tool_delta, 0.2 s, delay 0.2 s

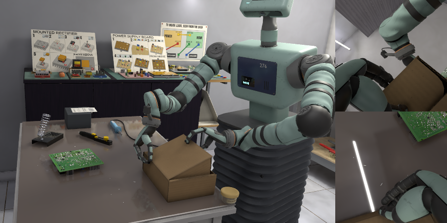R -33 441 967, 39 67 -63, -73 65 23, 2, tips 13 32 104, 18 46 105, 3 47 105. L 112 401 1016, -78 59 -22, 57 81 15, 34, tips 13 -16 104, 17 -63 106, 4 -62 105. Base. Camera 513, 2 27 96, 100 -7 0

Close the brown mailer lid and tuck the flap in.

R500500501500500500499t499501500i500500500m500499500 L500511502486500500496t500498500i500503500m500500500 B500500500
